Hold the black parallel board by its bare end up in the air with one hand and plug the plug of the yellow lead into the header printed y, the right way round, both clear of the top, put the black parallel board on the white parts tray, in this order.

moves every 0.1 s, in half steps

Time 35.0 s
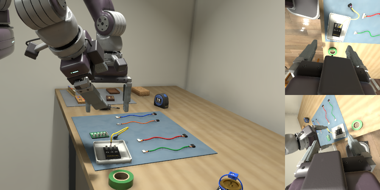C515 R479539401536570562511562423094e426439381 L479563432500600500597500523094e436456455

L499498502
hold
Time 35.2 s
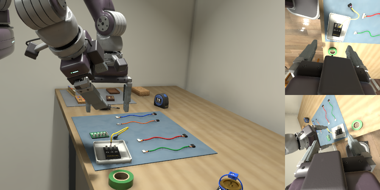C515 R479539401536570562511562423094e426439381 L479563431500600500597500523094e436456455

hold
hold
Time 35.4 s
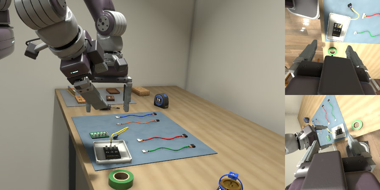C515 R479539401536570562511562423094e426439381 L479563432500600500597500523094e436456455

hold
hold
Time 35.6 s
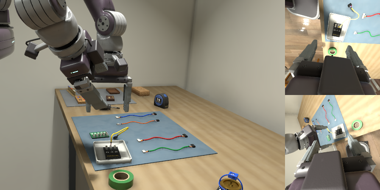C515 R479539401536570562511562423094e426439381 L479563432500600500597500523094e436456455

hold
hold
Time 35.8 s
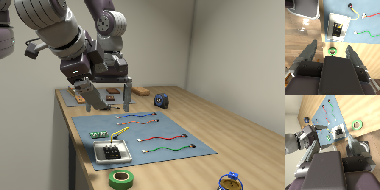C515 R479539401536570562511562423094e426439381 L479563432500600500597500523094e436456455

done
